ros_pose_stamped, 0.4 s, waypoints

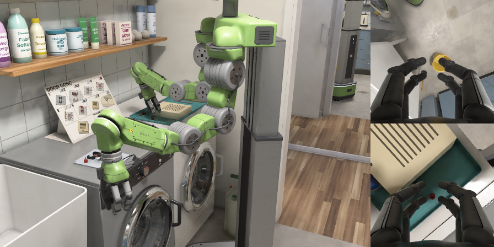R 337 -550 907, -33 -11 -94, -32 95 0, 23, tips 18 -20 146, 18 19 147, -18 20 147, -18 -19 147. L 450 513 950, -5 6 -100, -55 83 8, 24, tips 18 20 147, 18 -20 147, -18 -20 146, -18 20 146. Base. Camera 321 1528 1573, -7 -94 -34, -100 7 0
right_pose: {position: {x: 0.3366, y: -0.5500, z: 0.9066}, orientation: {x: 0.158, y: -0.972, z: 0.029, w: 0.173}}
right_gripper: {position: 0.0233}
right_thumb: {thumb_x: 0.0184, thumb_y: -0.0199, thumb_z: 0.1463}
right_index: {index_x: 0.0184, index_y: 0.0194, index_z: 0.1466}
right_middle: {middle_x: -0.0184, middle_y: 0.0196, middle_z: 0.1467}
right_ring: {ring_x: -0.0184, ring_y: -0.0193, ring_z: 0.1465}
left_pose: {position: {x: 0.4502, y: 0.5128, z: 0.9497}, orientation: {x: 0.289, y: -0.957, z: -0.037, w: 0.013}}
left_gripper: {position: 0.0239}
left_thumb: {thumb_x: 0.0184, thumb_y: 0.0199, thumb_z: 0.1465}
left_index: {index_x: 0.0184, index_y: -0.0200, index_z: 0.1465}
left_middle: {middle_x: -0.0184, middle_y: -0.0198, middle_z: 0.1464}
left_ring: {ring_x: -0.0184, ring_y: 0.0198, ring_z: 0.1464}
base: {forward: 0.0000, left: 0.0000, turn_left: 0.000}

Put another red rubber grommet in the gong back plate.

right_pose: {position: {x: 0.3386, y: -0.5490, z: 0.8739}, orientation: {x: 0.162, y: -0.972, z: 0.029, w: 0.170}}
right_gripper: {position: 0.0234}
right_thumb: {thumb_x: 0.0184, thumb_y: -0.0200, thumb_z: 0.1463}
right_index: {index_x: 0.0184, index_y: 0.0187, index_z: 0.1465}
right_middle: {middle_x: -0.0184, middle_y: 0.0197, middle_z: 0.1466}
left_gripper: {position: 0.0224}
left_thumb: {thumb_x: 0.0184, thumb_y: 0.0197, thumb_z: 0.1465}
left_index: {index_x: 0.0184, index_y: -0.0196, index_z: 0.1466}
left_middle: {middle_x: -0.0184, middle_y: -0.0196, middle_z: 0.1466}
left_ring: {ring_x: -0.0184, ring_y: 0.0196, ring_z: 0.1466}
base: {forward: -0.0001, left: -0.0001, turn_left: 0.000}
